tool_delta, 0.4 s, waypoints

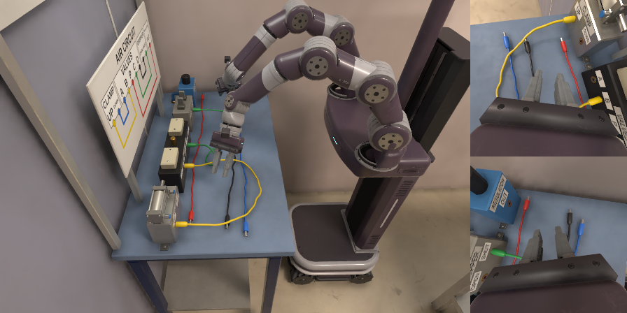R -62 686 1118, -24 76 61, 92 -1 38, 28. L -62 684 633, -26 79 -56, -92 -3 39, 28. Base. Camera 787, -1 70 72, 100 2 0

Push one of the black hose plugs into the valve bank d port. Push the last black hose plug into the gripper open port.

R488541526471504537500 L530453547530510469500 B500500500
